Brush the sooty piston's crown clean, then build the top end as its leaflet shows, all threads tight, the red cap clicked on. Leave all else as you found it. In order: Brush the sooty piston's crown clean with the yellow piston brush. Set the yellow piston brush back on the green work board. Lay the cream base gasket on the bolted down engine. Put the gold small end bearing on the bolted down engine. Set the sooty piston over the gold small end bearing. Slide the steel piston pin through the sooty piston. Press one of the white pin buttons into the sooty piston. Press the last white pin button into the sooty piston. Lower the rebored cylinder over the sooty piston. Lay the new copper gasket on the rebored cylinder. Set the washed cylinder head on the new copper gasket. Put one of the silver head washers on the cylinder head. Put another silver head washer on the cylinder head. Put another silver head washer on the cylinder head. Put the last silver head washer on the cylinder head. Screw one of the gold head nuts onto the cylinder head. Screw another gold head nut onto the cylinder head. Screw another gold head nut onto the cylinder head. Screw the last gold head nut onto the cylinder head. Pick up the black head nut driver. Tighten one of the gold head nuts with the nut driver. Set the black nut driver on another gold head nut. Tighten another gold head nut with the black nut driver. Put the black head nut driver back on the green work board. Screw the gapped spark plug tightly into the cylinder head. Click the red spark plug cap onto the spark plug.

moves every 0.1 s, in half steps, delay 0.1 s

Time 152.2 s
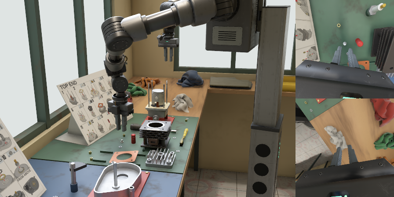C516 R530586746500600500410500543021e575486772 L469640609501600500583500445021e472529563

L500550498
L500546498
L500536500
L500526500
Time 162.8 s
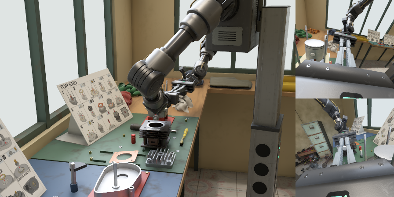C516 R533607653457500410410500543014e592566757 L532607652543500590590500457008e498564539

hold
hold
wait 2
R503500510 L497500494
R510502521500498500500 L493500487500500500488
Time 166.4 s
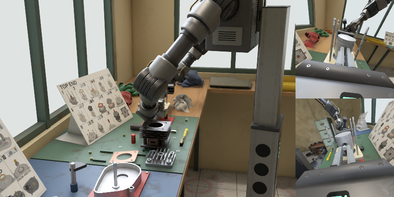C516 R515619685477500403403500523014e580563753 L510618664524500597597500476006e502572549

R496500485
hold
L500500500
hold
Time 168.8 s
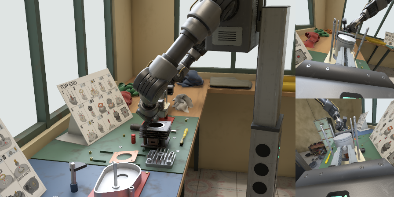C516 R513618679477500403403500523020e578564751 L510618664524500597597500476006e502572549

R503500510
hold
hold
R500500500
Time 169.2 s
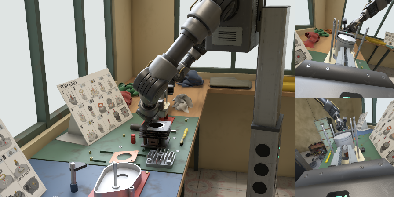C516 R514618681477500403403500523020e578563752 L510618664524500597597500476006e502572549

R500500500500500500489
hold
hold
hold
R500500498
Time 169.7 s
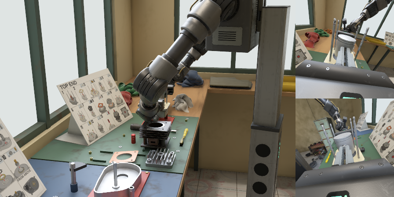C516 R514619681477500403403500523007e578563752 L510618664524500597597500476006e502572549

hold
R499500494
R497500492
R497500490
R499500492
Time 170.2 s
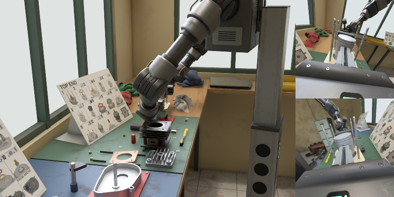C516 R514619680477500403403500523007e578563751 L510618664524500597597500476006e502572549

hold
R500500496
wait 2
R501500506 L499500492
R504500517 L496498481500498500526
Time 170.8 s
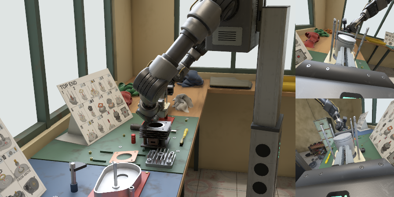C516 R513619679477500403403500523007e578564751 L510618664524500597597500476006e502572549

R509496539504500498500 L492488465
R513490558513500495500 L489476454496500502500
R517476577535500490500 L491470441477500505500
R520462589558500485500 L496474429452500511500
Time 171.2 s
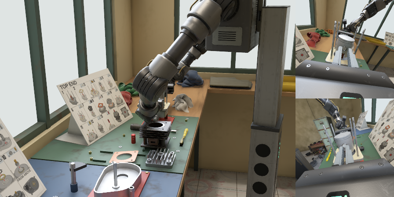C516 R515618687477505403403501523007e579556759 L509616658523502597597500477031e500567540

R523452599573500480500 L499488409432500516500
R528450604579500479500 L500504395421502519500
R530446606581500479500e512326556 L501514387415502520500e457386451
R529444610583498478500e516350536 L501516385413502520500e458398477
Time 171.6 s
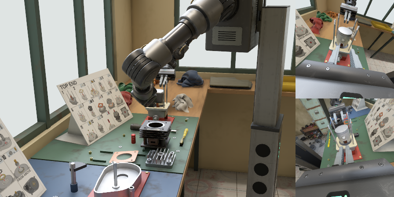C516 R519609705479550416403501525007e580522775 L508614641520545587597500477032e491545526

R529444612581498477500e512376520 L500514383413500520500e455412505
R528440618581500477500 L496514381411500520500
R527440616581500479500e483386492 L494510380413500520500
R525438610577500479500e470404480 L493506386417500520500
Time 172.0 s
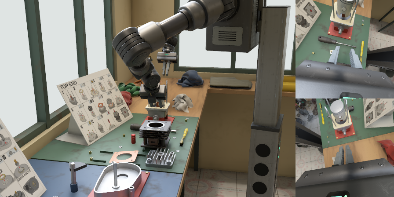C516 R524600723487584447403501526007e582505778 L509616621513582556598499478032e485533527

R521444595569500482500e468430478 L492504400427500518500
R519452579556500484500e467448476 L491502418440500515500
R513468558540500489500 L493500443456500511500
R508478537525500493500 L496498463471500507500
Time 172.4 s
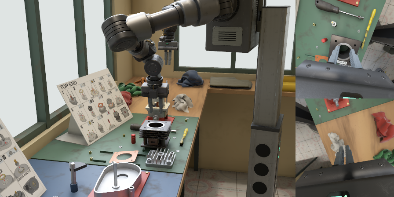C516 R528589742497599488404500526007e578490775 L508617602503599513598500478032e475525545

R504490517515500496500 L498500482484500502500
hold
hold
hold
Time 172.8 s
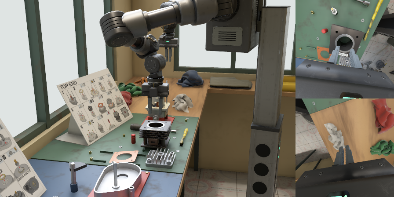C516 R529587747500600500404500526007e575486772 L507617597500600500598500478032e472523554

R500500500
L502504500
L500512500
L500526498
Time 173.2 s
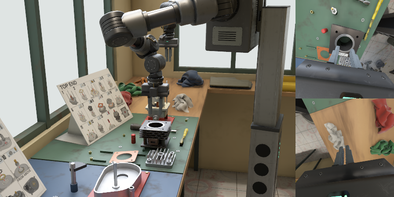C516 R529587747500600500404500526007e575486772 L507617597500600500598500478032e472524554

L500542498
L500552498500502502500
L500550498
L500542498
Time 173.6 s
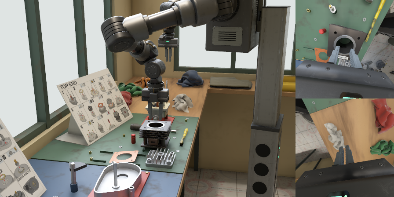C516 R529587746500600500404500526007e575486772 L507625597500600499597500477032e474530553

L500530500
L500520500502500500523
hold
hold
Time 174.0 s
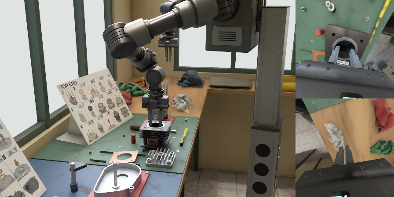C516 R529587747500600500404500526007e575486772 L507630597499600500597500477032e475533553

hold
hold
hold
hold
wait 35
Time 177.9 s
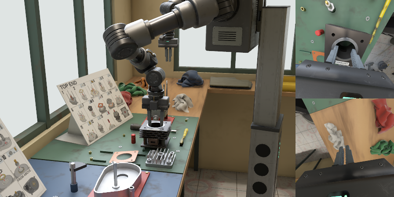C516 R529587747500600500404500526007e575486772 L507631597499600500597501477040e475534552

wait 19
R498504496496500502523 L502492500
R497508490490500503500 L502482500
R496516481481500504500 L502470500
R497524471473500507500 L502458504500496500500
R497534459461500509500 L501448512500488500500
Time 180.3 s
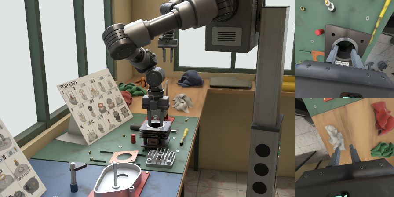C516 R528588745499600494404501526030e577488774 L507630597500600500597500477040e475533552

R496542449450500512500 L502446520500478500500e483458526
R491548443442498515500 L498440534500464500500
R488554434435498519500 L495436546500448500500
R484554432431500520500 L493428558500434500500
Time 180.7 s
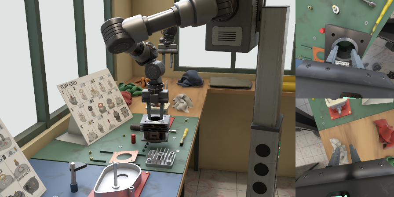C516 R526596734492592461403502525030e585503779 L507622600500600500600500495040e472526559

R486552430429500520500 L495424564500424502500e479436572
R488548432429500520500 L494424566502420502500e485420581
R488548430429500520500 L494426568502418502500e489416579
R488548432429500520500 L492432566502418502500e491426563
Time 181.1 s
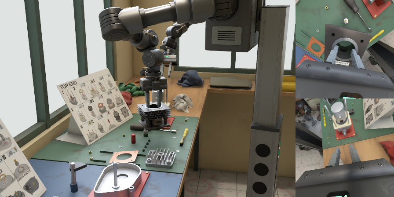C516 R523606721483565426403502524030e588523777 L505610612500600499590500544040e469514573

R488546434431500520500 L492432568502420500500e499438556
R491542443437500519500 L493438564502422500500e500444550
R492538447442500515500 L495440562502426500500e504446549
R495530457452502513500 L496446550500438502500e506434549
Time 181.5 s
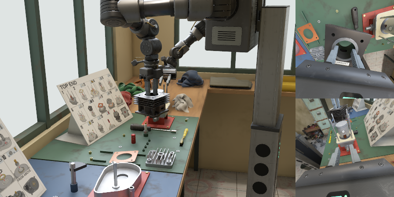C516 R521614711479531407403501523030e586542771 L503602622501600500560500580040e469507580

R498524466460502511500 L497452544502450502500e507440539
R501516476473502509500 L499462528500466502500e507450529
R502512484483500506500 L502472518502478500500
R499502492 L501476506500490500500
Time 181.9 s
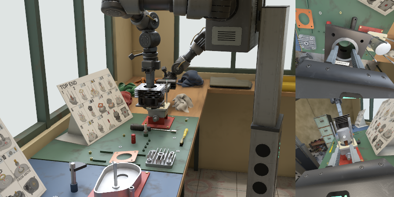C516 R520619704477503403403500523030e584559759 L502596631500600500527500596040e470499588

L502482502
R502498498
hold
hold
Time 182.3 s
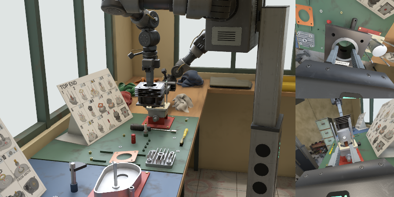C516 R519619703477500403403500523030e584561757 L502595632501600499523500597040e470498589

hold
hold
R504498498
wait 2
R504498500
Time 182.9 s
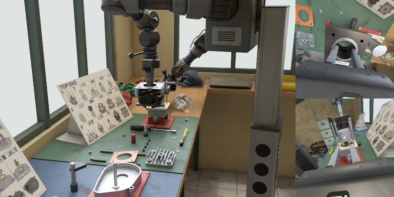C516 R519619703477500403403500523030e584561757 L502595632500600500523500597040e470498589

hold
hold
R504498498
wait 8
L506474503
L505462507
L508440517
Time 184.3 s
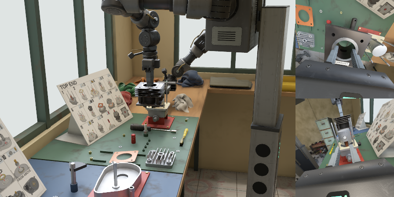C516 R519619703477500403403500523030e584561757 L502595632500600499523500597040e470497589

L509422525
L512404534
L513398540
L519412559502500502500
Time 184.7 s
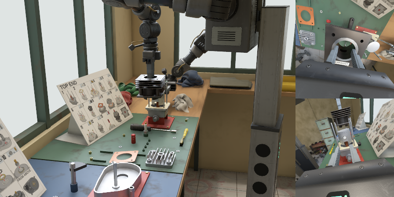C516 R519619703477500403403500523030e584561757 L503584636501600499523501597040e471489592

L523432577
L527458594502502502500e535464581
L528474602502502502500
L528484602504502504500
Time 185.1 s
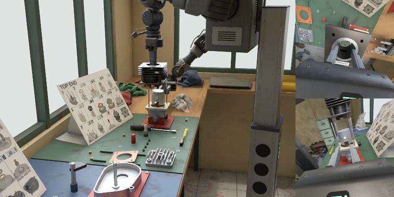C516 R520619703477500403403500523030e584561757 L506573648500600499523501597040e476480602

L529486594e545480580
L525484579e548468570
L521486561e542472555
L514498538
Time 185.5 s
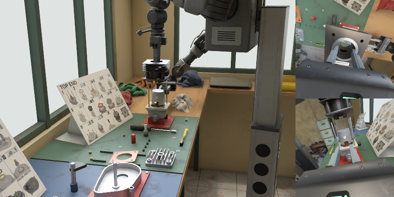C516 R520619704477500403403500523030e584561757 L511573668498600500524500597040e486477621

L506510517
L500514502
L500508496
L502498496
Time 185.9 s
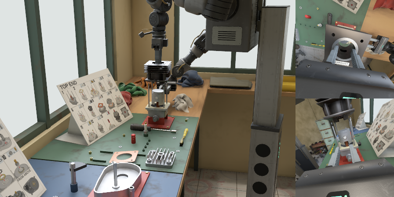C516 R520619704477500403403500523030e584561757 L512577672498600501524500597040e487480624

hold
L504484498
hold
hold
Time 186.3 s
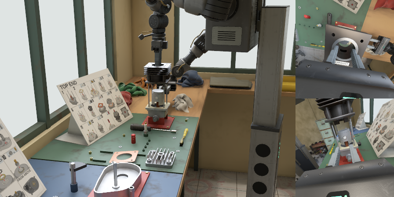C516 R520619703477500403403500523030e584561757 L512579672498600501524500597040e487482624

hold
L502486496
L504488496
L504492496
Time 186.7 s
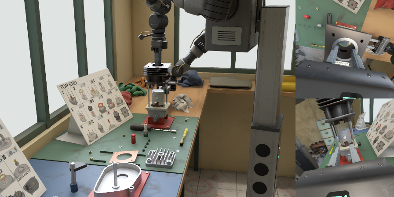C516 R519619703477500403403500523030e584561757 L512579672498600501524500597040e486482624

L504494496
L504494496
L502494498
L502494498
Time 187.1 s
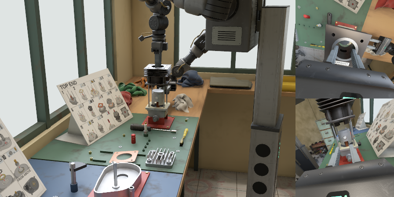C516 R520619703477500403403500523030e584561757 L512581672498600501524500597040e486483624

L502496498
L504494498
L504492498
L504490498
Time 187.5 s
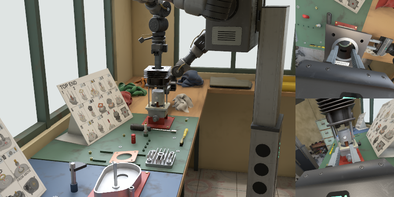C516 R520619703477500403403500523030e584561757 L512583672498600501524500597040e486485625

L504490498
hold
L502486498
hold
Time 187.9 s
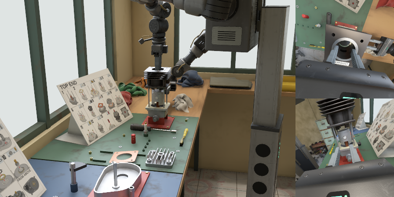C516 R519619703477500403403500523030e584561757 L512584672498600501524500597040e486486625

hold
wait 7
L504474498
L504464498
L504454498
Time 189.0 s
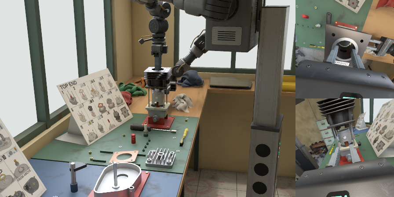C516 R519619703477500403403500523030e584561757 L512584672498600501524500597040e486485625

L504450496
L504448498
L504448498
L504452498
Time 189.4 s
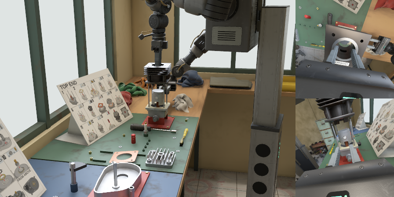C516 R520619703477500403403500523030e584561757 L512578671498600501524500597040e486481624

L502458498
L502468498
hold
hold
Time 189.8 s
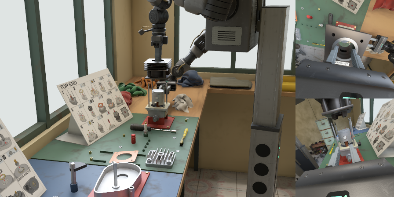C516 R520619703477500403403500523030e584561757 L512573671498600501524500597040e487478623

hold
hold
R501492492
R498484482
R494472465
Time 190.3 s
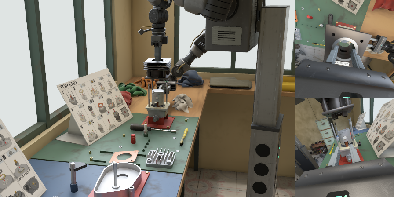C516 R519618702477500403403500523030e584560758 L512573672498600501524500597040e487478622

R491462453
R489454442
R487452438
R489454438
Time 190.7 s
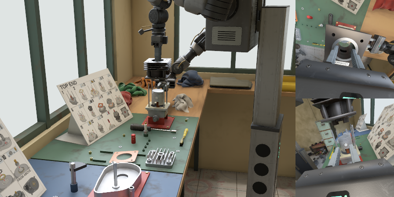C516 R517612694477500403403500523030e585559760 L512573672498600501524500597040e487478622

R491460443
R492472449
R491484453
R491494455
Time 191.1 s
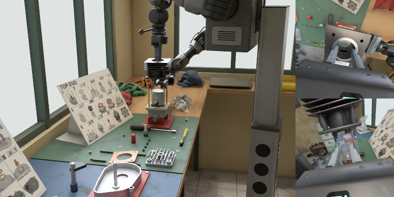C516 R515606683477500403403500523030e584557760 L512573671498600501524500597040e487478622

R491498455
R495500459
R498500470
R500498482
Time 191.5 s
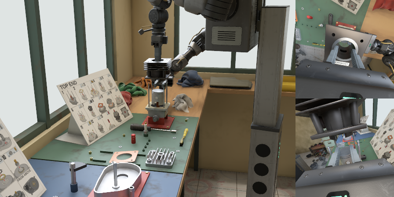C516 R513606675477500403403500523030e582559757 L512573671498600501524500597040e487478622

hold
hold
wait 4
R504500498
hold
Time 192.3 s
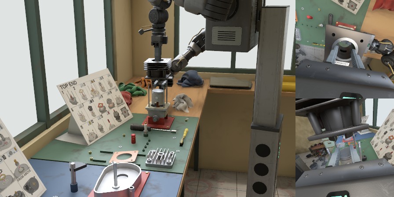C516 R513606675477500403403500523030e581560757 L512573671498600501524500597040e487478622

R504502498
R502502498
hold
R502500498
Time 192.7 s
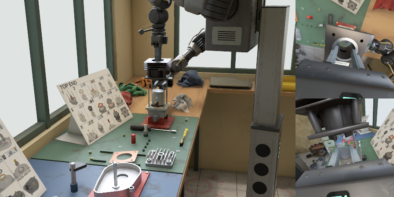C516 R513606675477500403403500523030e581560757 L512573671498600501524500597040e487478622

R502502498
R504504498
R504504498
R504504498
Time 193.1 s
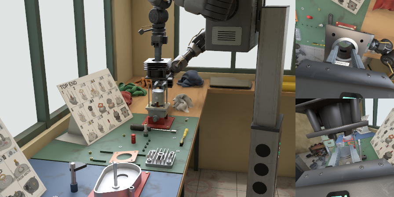C516 R513607675477500403403500523030e581560756 L512573671498600501524500597040e487478622

R502502498
R502504498
R502498498 L502498498
hold
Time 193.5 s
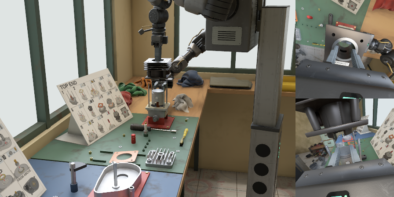C516 R512607675477499403403500523030e581560756 L512573671498600501524500597040e487478622

hold
hold
hold
hold
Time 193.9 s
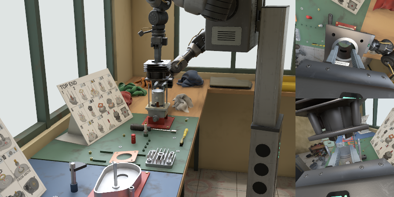C516 R512607675477500403403500523030e581560756 L512575672498600501524500597040e486479623

hold
R504494498
R504490502
R506490515
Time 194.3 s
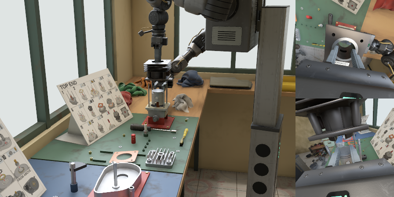C516 R513607675477500403403500523030e581560756 L512575671498600501524500597040e486479623

R511494529
R517498546
R520502557
R519514565 L504484498
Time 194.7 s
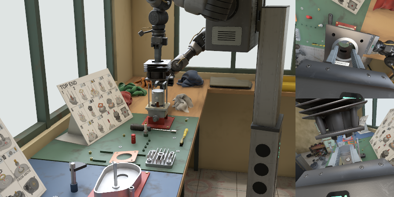C516 R514606681477500403403500523030e583558759 L512575671498600501524500597040e486479623

R519526565
R519538565
R519544561
R518544556
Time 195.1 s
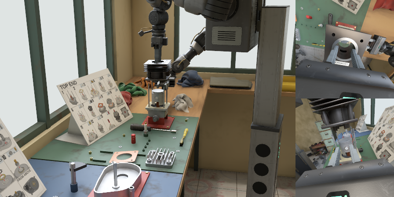C516 R518613695477500403403500523030e585558760 L512575671498600501524500597040e486479623

R515538548
R512528536
R510516521500500500500
R505506509
